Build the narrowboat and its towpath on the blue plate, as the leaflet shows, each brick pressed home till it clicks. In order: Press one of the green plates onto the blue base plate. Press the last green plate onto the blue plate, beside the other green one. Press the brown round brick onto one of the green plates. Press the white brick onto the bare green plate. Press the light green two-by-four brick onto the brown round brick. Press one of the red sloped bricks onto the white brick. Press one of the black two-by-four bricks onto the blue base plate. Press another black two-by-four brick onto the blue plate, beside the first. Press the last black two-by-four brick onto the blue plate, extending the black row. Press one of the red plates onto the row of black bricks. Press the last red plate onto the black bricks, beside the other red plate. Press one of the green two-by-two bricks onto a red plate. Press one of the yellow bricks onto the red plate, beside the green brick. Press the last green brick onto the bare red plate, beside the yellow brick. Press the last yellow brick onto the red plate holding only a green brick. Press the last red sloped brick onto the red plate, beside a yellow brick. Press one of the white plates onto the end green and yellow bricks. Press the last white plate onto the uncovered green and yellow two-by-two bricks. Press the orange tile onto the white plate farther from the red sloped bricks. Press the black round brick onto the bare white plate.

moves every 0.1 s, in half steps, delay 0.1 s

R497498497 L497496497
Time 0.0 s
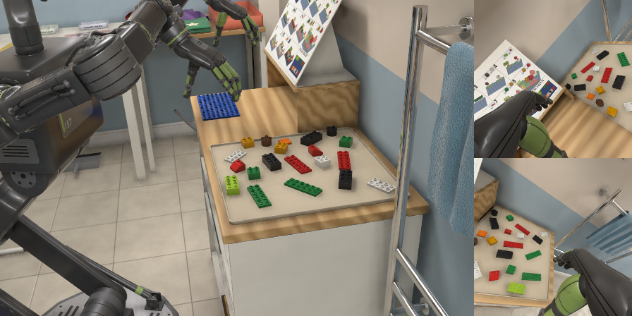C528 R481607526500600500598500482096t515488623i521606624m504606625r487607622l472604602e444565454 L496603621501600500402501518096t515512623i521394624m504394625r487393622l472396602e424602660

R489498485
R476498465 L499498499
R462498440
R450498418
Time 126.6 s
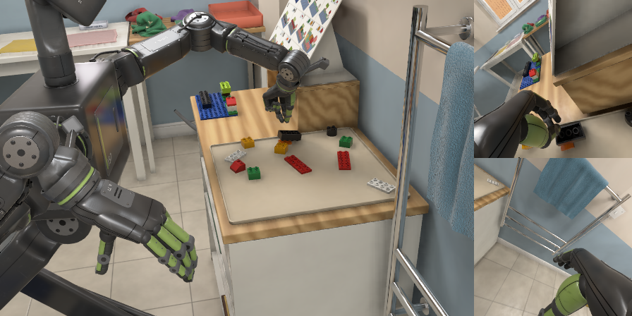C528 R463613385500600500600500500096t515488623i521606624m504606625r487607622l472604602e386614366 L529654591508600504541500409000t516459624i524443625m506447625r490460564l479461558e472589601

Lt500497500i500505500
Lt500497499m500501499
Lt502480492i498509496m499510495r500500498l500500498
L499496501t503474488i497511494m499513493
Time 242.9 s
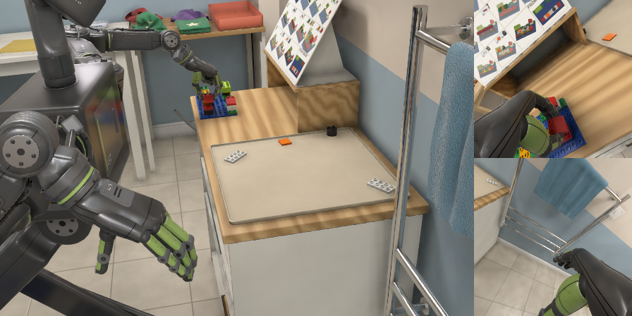C528 R463613385500600500600500500096t515488623i521606624m504606625r487607622l472604602e387615366 L471655651501600500401501485025t515473624i524434626m507433625r490457556l478458551e378595620

L501506499500500500500
hold
hold
hold
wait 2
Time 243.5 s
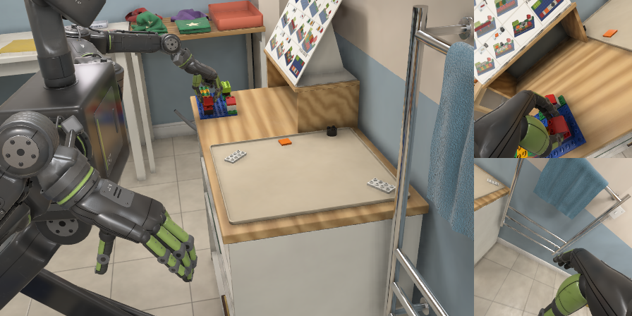C528 R463613385500600500600500500096t515488623i521606624m504606625r487607622l472604602e387615366 L470657652501600501401501485025t515473624i524434626m507433625r490457556l478458551e379595620

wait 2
L498504504500502500500
L495510507503504500500
L498512507503504500500
L503510506
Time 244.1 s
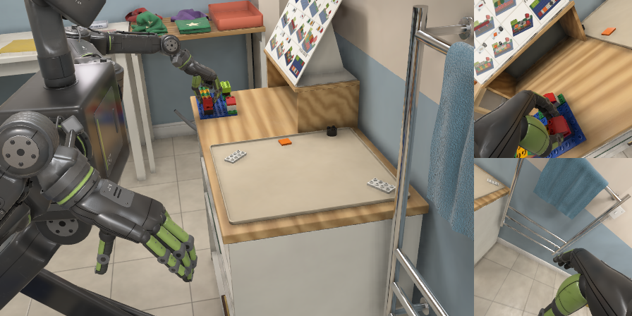C528 R463613385500600500600500500096t515488623i521606624m504606625r487607622l472604602e387615366 L470658653501600502401502487025t515473624i524434626m507433625r490457556l478458551e378596620

L507506505
L506504500
L501506499
L496506498
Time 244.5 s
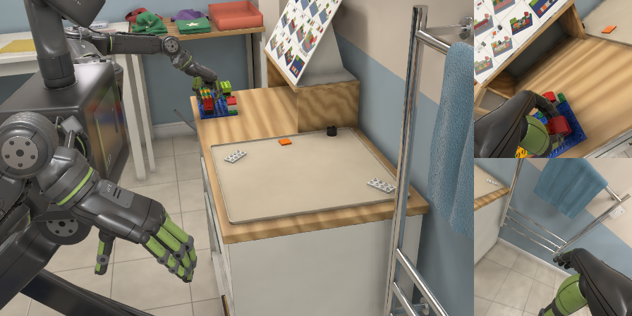C528 R463613384500600500600500500096t515488623i521606624m504606625r487607622l472604602e387615366 L470659653502600502401502487025t515473624i524434626m507433625r490457556l478458551e379597620

L497506500
L500506500
L504506502
L507506502
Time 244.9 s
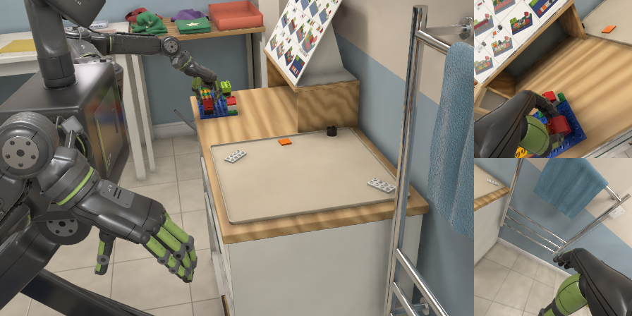C528 R463613384500600500600500500096t515488623i521606624m504606625r487607622l472604602e387615366 L470659653502600502401502487025t515473624i524434626m507433625r490457556l478458551e379597620

L504512502
L500518500
L500522500
L500524500
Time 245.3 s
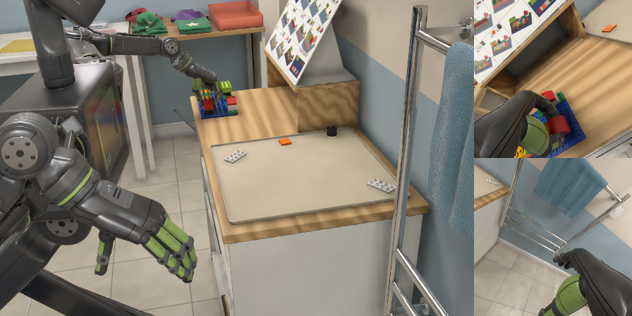C528 R463613384500600500600500500096t515488623i521606624m504606625r487607622l472604602e387615366 L470660654502600502401502487025t515473624i524434625m507433625r490457556l478458551e379597620

hold
L500522500
L500514500
L500504500
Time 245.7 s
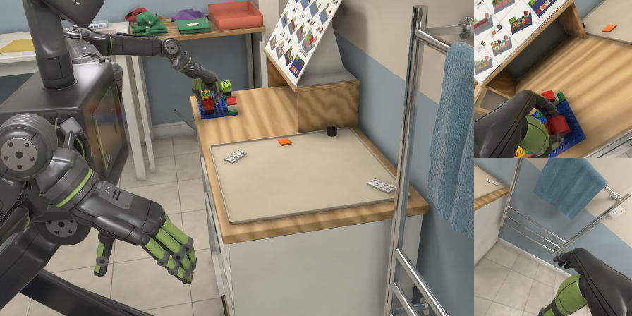C528 R463613384500600500600500500096t515488623i521606624m504606625r487607622l472604602e387615366 L470660654502600502401503487025t515473624i524434625m507433624r490457556l478458551e380597620

L500502500
hold
hold
hold
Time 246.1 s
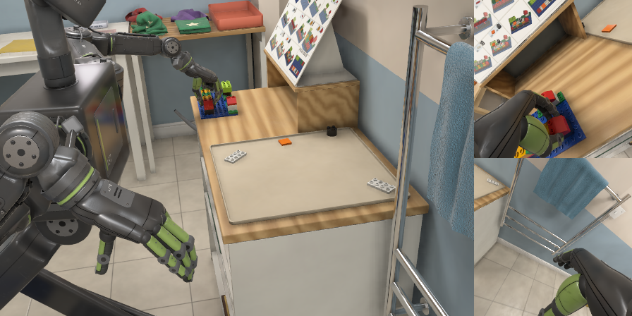C528 R463613385500600500600500500096t515488623i521606624m504606625r487607622l472604602e387615366 L470660654502600502401502487025t515473624i524434625m507433625r490457556l478458551e379597620

Lt503467487i497517494m499515494
L500502500t501488497i499506498m499505498
L500500500t500501500i500499500m500499500
L501496499t500503500i500497500m500497500
L501484499t500505500i500496500m500496500
L501470499t500511500i500490500m500489500r500502504l500501504
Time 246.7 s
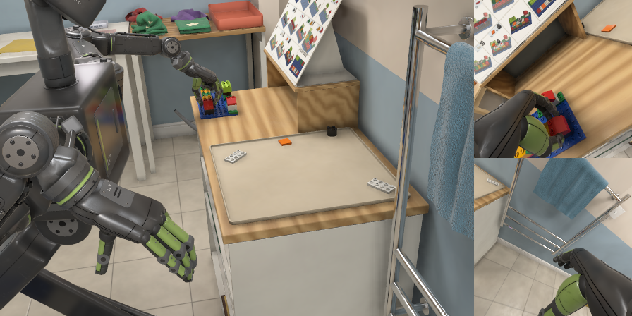C528 R463613385500600500600500500096t515488623i521606624m504606625r487607622l472604602e387615366 L470660654501600502401502487030t515476624i524431626m507431625r490457556l478458551e379597620

L501458499t500509500i500492500m500493500l500501503
L501454499t500504500i500496500r500502507l501502505
L501470499r500500504l500500503
Lr500500504l500500503
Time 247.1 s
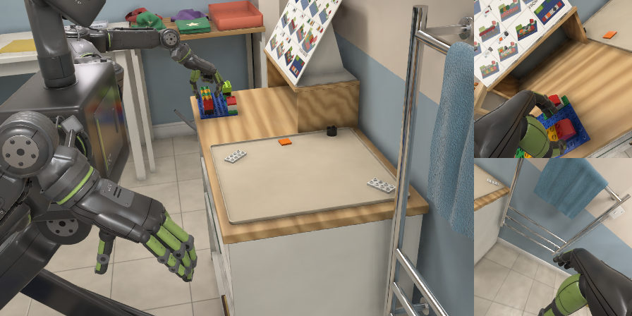C528 R463613385500600500600500500096t515488623i521606624m504606625r487607622l472604602e387615366 L470652654502600502401502487048t515485624i524422626m507422625r490459560l478460554e378595620

L503498500l500500502
Lm499500500r500500502
Ll500500501
Lt500503501i499496501m499505498l501500501
Lt500511501i497487501m499517489
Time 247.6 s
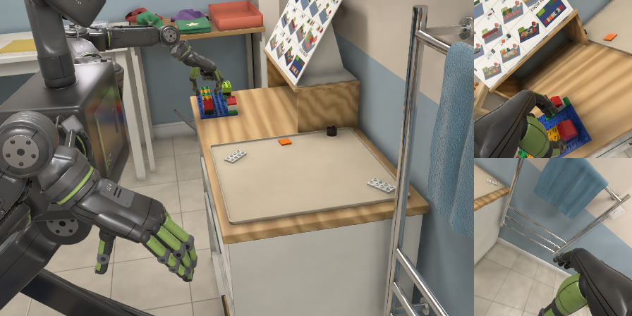C528 R463613385500600500600500500096t515488623i521606624m504606625r487607622l472604602e387615366 L470651654501600502401502487047t515484624i524423626m506422625r490459565l478460558e378595620

Lt500520500i495479500m499530471r500501501
Lt500523498i494479498m500525461l500501501
Lt500517498i494486497m501514464
Lm501505484
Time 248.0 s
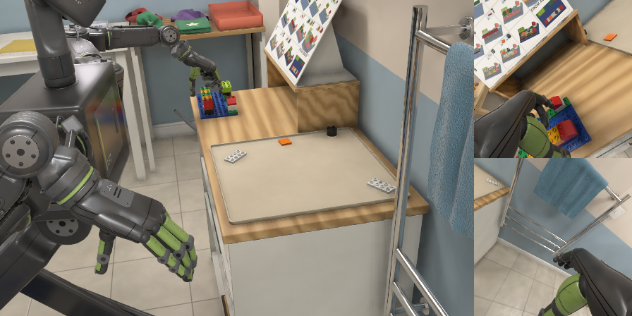C528 R463613385500600500600500500096t515488623i521606624m504606625r487607622l472604602e387615366 L470651654501600502401502487062t515504625i519401626m505452595r490460566l479461559e378595620

Lm501502493
Lm500500497
L501494499t500490501i500505501
L503476497t500484500i500512501
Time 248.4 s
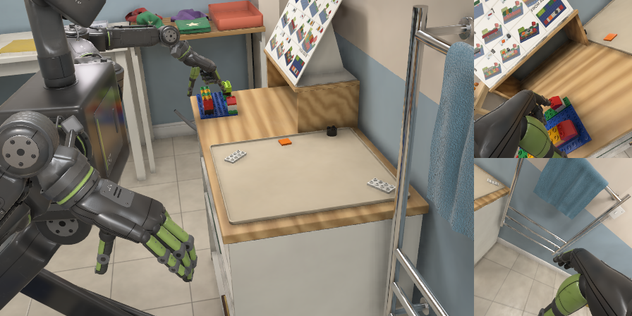C528 R463613385500600500600500500096t515488623i521606624m504606625r487607622l472604602e387615366 L470651654501600502401502487071t515512623i515395624m506457576r490460566l479461560e378595620

L505456490t500485498i500512501
L512452460497506500500t500489492i500509498
L521460425497512500500t501488484i500510488
L527476405497516500500t501490486i501512482
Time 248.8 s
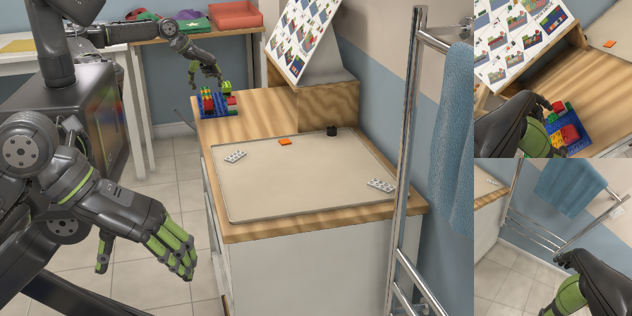C528 R463613385500600500600500500096t515488623i521606624m504606625r487607622l472604602e387615366 L471644650502600501401502488045t515494621i515410625m506456575r490460566l479461560e377593619

L527490399499520501500t500495492i501510486e504502502
L528498397496524501500t500497497i501503493
L529500395496526501500i500501500
L529500398496528501500t500490497i501508497m500500497r500500498l500499498
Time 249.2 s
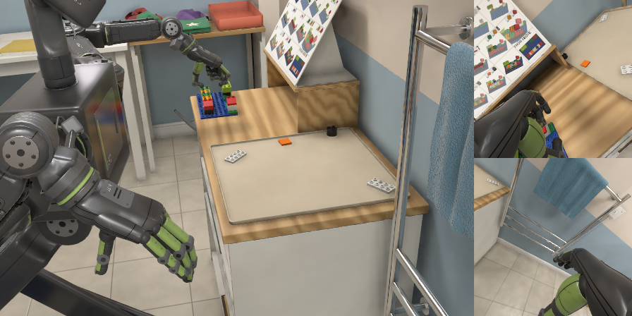C528 R463613385500600500600500500096t515488623i521606624m504606625r487607622l472604602e387615366 L476641629501600500400501503029t516484607i516423608m506456575r490460566l479461560e378593619

L529498398496530501500t500499500i500501500m500500499r499500500l501500500
L529498395496530501500r500500501l500500501
L528498397496530501500t500504501m500500501r500500501l500500501
L529500398494530503500m500500501
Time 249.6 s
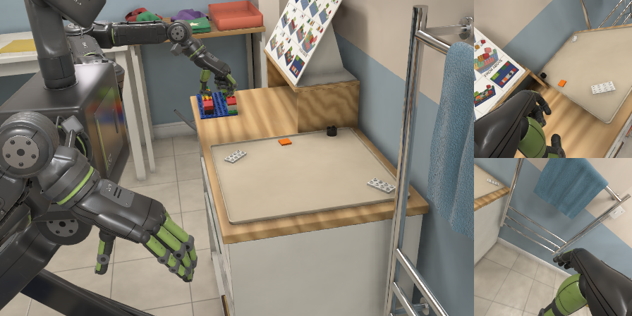C528 R463613385500600500600500500096t515488623i521606624m504606625r487607622l472604602e387615366 L482641606500600497403501524024t516480606i516425608m506457573r490460566l479461559e385594622

L529500398494530503500
L528502397496530501500
L527512399496528501500
L524536413497524503500
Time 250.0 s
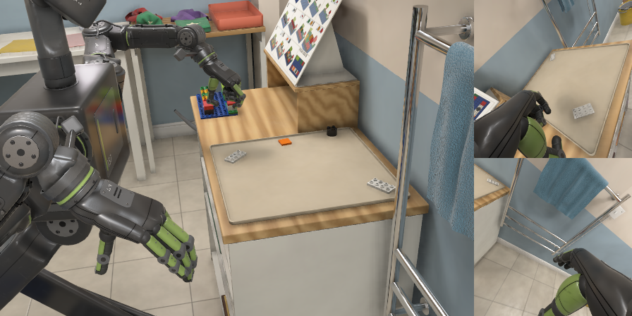C528 R463613385500600500600500500096t515488623i521606624m504606625r487607622l472604602e387615366 L487641584498600495411500545026t516482607i516424608m506457574r490460566l478461559e398596627

L520562430497522503500
L512582457499518501500
L505588482497514500500
L500574497
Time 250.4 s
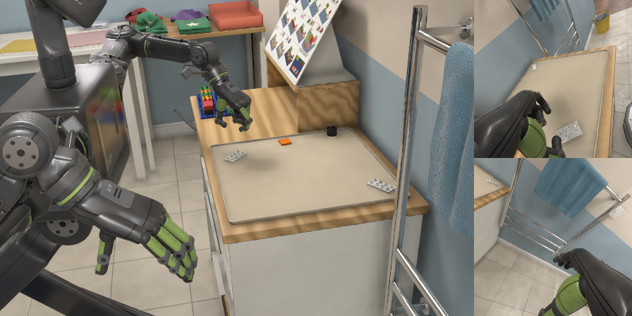C528 R463613384500600500600500500096t515488623i521606624m504606625r487607622l472604602e387615366 L492653569495600494420499559027t516482607i516424608m506457574r490460566l478461559e413601629

L500552503500502500500
L501526501
L501508499
hold
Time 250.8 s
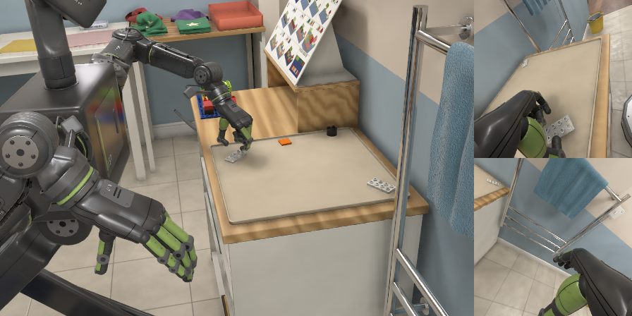C528 R463613385500600500600500500096t515488623i521606624m504606625r487607622l472604602e387615366 L491665569494600493422500562027t516482607i516424608m506457574r490460566l478461559e415602629

hold
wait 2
L501500501
L503500503
hold
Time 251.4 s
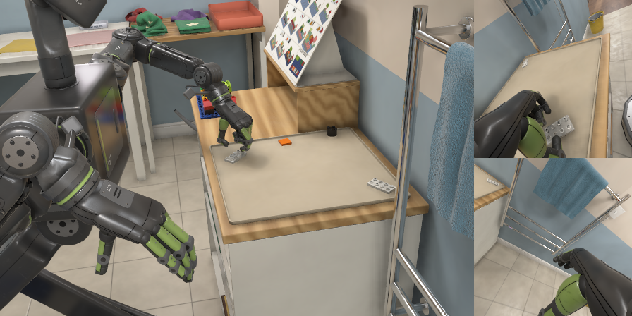C528 R463613384500600500600500500096t515488623i521606624m504606625r487607622l472604602e387615366 L491665568495600493422500562027t516482607i516424608m506457574r490460566l478461559e415602629

hold
hold
L500520500500502500500
L500540500
L500538500
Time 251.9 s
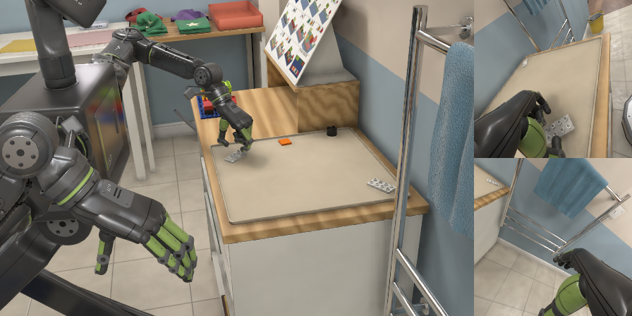C528 R463613384500600500600500500096t515488623i521606624m504606625r487607622l472604602e387615366 L491666569494600493422500563027t516482607i516424608m506457574r490460566l478461559e415602629

L500524500
hold
L503502500
hold
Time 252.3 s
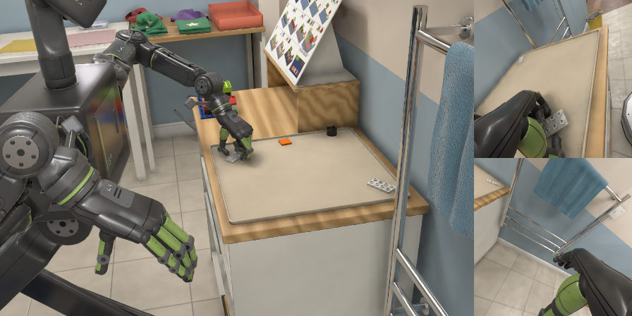C528 R463613385500600500600500500096t515488623i521606624m504606625r487607622l472604602e387615366 L491672569494600493422500563027t516482607i516424608m506457574r490460566l478461559e416603629

hold
Lt501495500i501505500
hold
Li500505500
Li500505500
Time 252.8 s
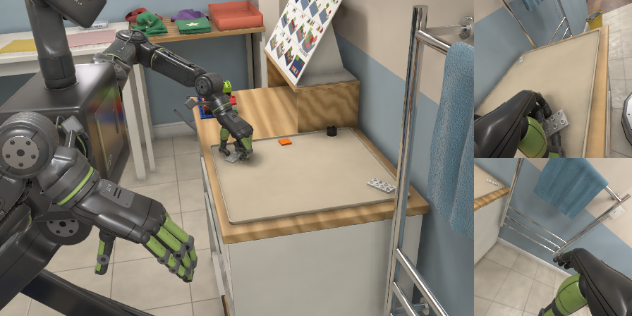C528 R463613384500600500600500500096t515488623i521606624m504606625r487607622l472604602e387615366 L491672569494600493422500563020t517478607i517429608m506457574r490460566l478461559e416604629

Li501505500
Lt500497500i501505500
Lt500496500i501505500
L500502500t500500499i500501499
Lt500498498i500503498m500500499r500500499l501500499
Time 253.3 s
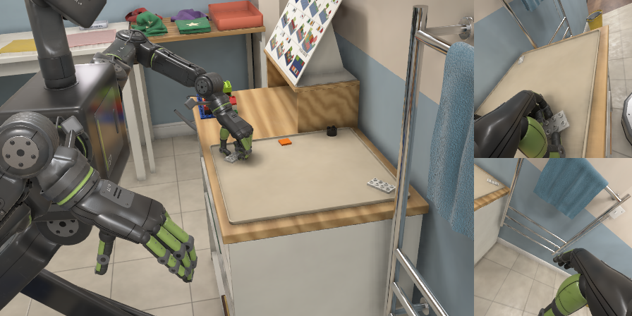C528 R463613384500600500600500500096t515488623i521606624m504606625r487607622l472604602e387615366 L491672569495600493422500563016t517476607i518434608m506457574r490460566l478461559e416603629

Lt500497499i500504498m500500497r500500497l501500497
Lt500496499
Lt500496499i501506498m500500497r500500497l500500497
Lm500500497r500500497
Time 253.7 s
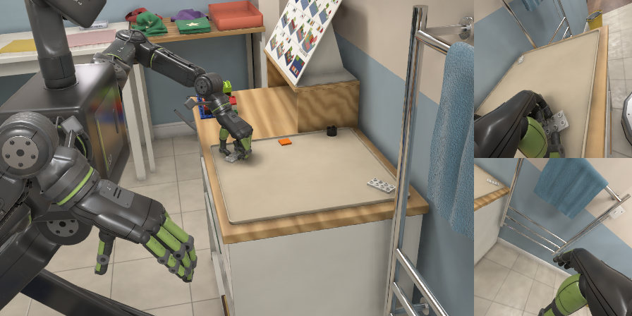C528 R463613384500600500600500500096t515488623i521606624m504606625r487607622l472604602e387615366 L491672569495600493422500563016t517475607i517433608m506456572r490460564l479461557e416603629

Lm500500497r500500497l501499498
hold
Lm500500497r500499497l500499498
hold
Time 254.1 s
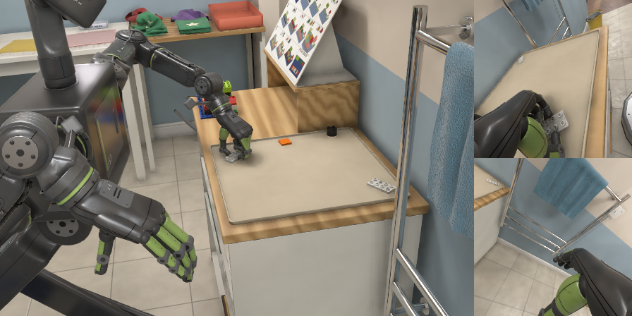C528 R463613384500600500600500500096t515488623i521606624m504606625r487607622l472604602e387615366 L491672569494600493422500563015t517475607i517433608m506456568r490460560l479460554e416603629

L503500500m500500497r500499497l500500498
L503484500
L503462500m500499498r500499498l500499498
L503432503500496500500
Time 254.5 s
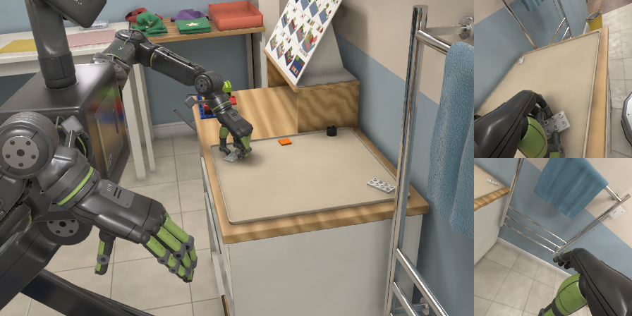C528 R463613385500600500600500500096t515488623i521606624m504606625r487607622l472604602e387615366 L491670569494600493422500563015t517475607i517433608m506456565r490459557l479460552e416603629

L501412510500492500500
L494412535499488501500m500499499r499498499
L489426562497486503500
L483454586497482503500
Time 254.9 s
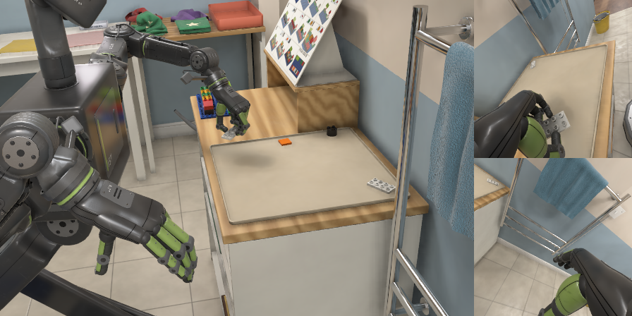C528 R463613384500600500600500500096t515488623i521606624m504606625r487607622l472604602e387615366 L490653574495600492418500557016t517475607i517433608m506455563r490457556l478458551e410599629

L480480600497480503500
L478496607497478503500e436482486
L479500608496476501500
L481500607497476500500
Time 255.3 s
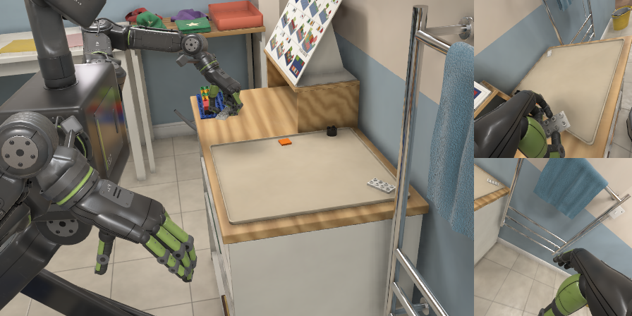C528 R463613385500600500600500500096t515488623i521606624m504606625r487607622l472604602e387615366 L485648595495599489410500544016t517475607i517433608m506455563r490457556l478458551e395594626

L478500607499476501500
L477500605497474503500
L479500605497474503500
L479500605499474501500
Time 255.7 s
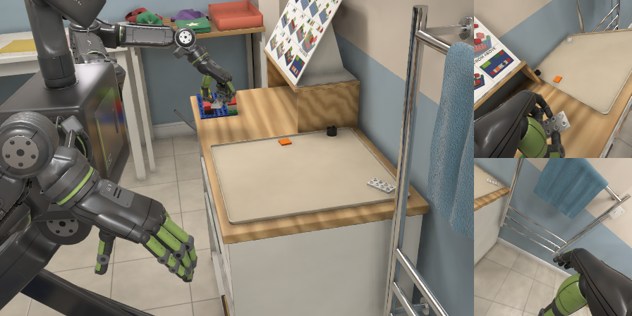C528 R463613385500600500600500500096t515488623i521606624m504606625r487607622l472604602e387615366 L480649618497599485404501526016t517475607i517433608m506455563r490457556l478458551e387592623

L478500607499474501500
L478500607499474501500
L479500605497476503500
L479500605499478501500
